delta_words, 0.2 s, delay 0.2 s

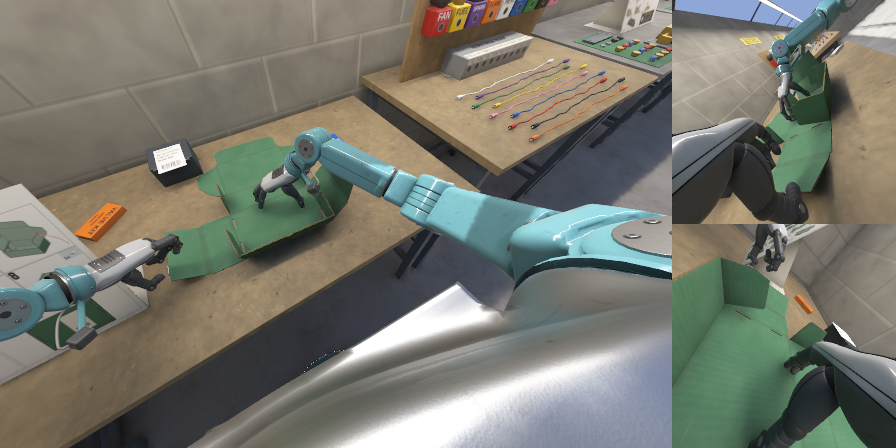R -160 507 413, -3 100 1, -100 -3 0, 96, tips 16 -13 122, 22 106 124, 4 107 125. L -367 465 206, 12 95 29, -44 31 -84, 30, tips 17 -16 107, 16 -78 107, 6 -44 74. Base. Head -28 56. Camera 522, 0 83 56, 100 0 0

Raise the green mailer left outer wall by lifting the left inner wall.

R right 7 down 19 near 2 tipnear 1 tipright 2 close 7t499506500i500501500m501481502 L left 8 down 41 near 2 tipaway 6 tipright 3 open 1t499500500i500500500m500500500
